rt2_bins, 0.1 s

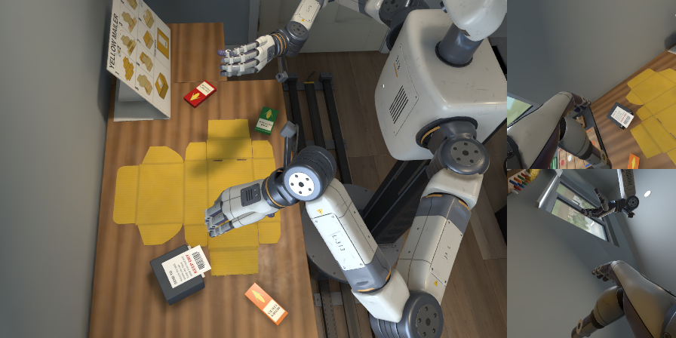R 540 -128 428, 100 2 2, -3 90 43, 96, tips 15 -12 123, 21 106 124, 4 106 125, -13 107 122, -28 104 102. L 526 293 452, 0 0 -100, -100 0 0, 96, tips 15 12 123, 21 -106 124, 4 -106 125, -13 -107 122, -28 -104 102. Camera 568 620 1256, -8 -47 -88, -100 8 5

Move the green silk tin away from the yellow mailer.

0 129 119 102 156 160 115 0 128 128 128 128 128 128 128 128 128 128 128 128 128 128 128 128 128 128 128 128 128 0 128 128 128 128 128 128 128 128 128 128 128 128 128 128 128
